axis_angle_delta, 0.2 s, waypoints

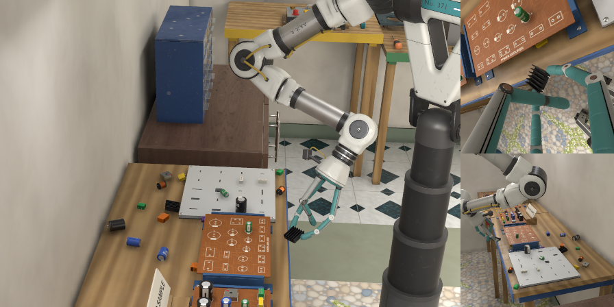R 326 -159 46, 57 -14 -81, -80 13 -59, 50, tips 0 45 164, 22 10 203, -23 10 203. Base. Camera 1498 844 1033, -61 -65 -45, -74 67 2

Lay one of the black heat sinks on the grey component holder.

position: 3.6 -2.0 4.0; rotation: 0.32 0.33 -0.89 16.1; gripper: 3.6; thumb: 0.0 0.0 0.0; index: -0.9 -0.2 -0.2; middle: 1.0 -0.1 -0.2
base: 0.0 0.1 0.0
